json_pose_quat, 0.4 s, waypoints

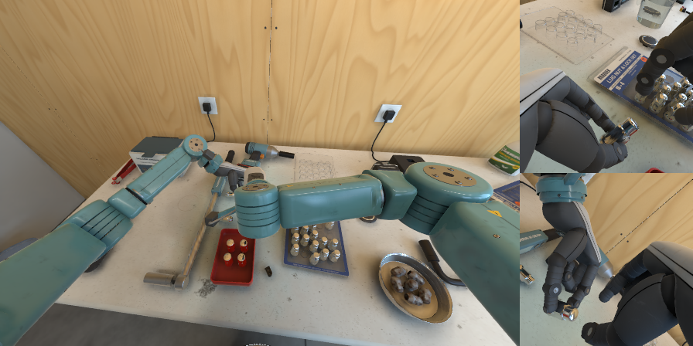R 504 56 159, 31 -1 -95, 94 12 31, 16, tips 15 24 124, 15 69 126, 6 42 73. L 532 84 100, -64 -43 -64, -69 68 24, 6, tips 15 -32 124, 16 -61 124, 6 -44 63. Base. Head 6 43. Camera 190 9 533, 73 8 -68, 11 -99 0
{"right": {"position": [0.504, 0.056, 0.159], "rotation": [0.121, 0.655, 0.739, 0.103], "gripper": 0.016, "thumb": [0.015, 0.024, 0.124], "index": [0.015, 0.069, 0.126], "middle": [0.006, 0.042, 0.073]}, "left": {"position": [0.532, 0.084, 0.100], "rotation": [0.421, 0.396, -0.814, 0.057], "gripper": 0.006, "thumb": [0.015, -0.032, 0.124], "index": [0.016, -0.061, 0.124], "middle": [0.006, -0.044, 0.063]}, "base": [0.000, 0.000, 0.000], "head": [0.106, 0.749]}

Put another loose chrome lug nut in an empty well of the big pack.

{"right": {"position": [0.505, 0.057, 0.161], "rotation": [0.121, 0.654, 0.739, 0.106], "gripper": 0.017, "thumb": [0.016, 0.025, 0.124], "index": [0.015, 0.069, 0.125], "middle": [0.006, 0.044, 0.074]}, "left": {"position": [0.523, 0.081, 0.112], "rotation": [0.497, 0.400, -0.765, 0.092], "gripper": 0.000, "thumb": [0.017, -0.047, 0.119], "index": [0.018, -0.049, 0.120], "middle": [0.006, -0.044, 0.062]}}
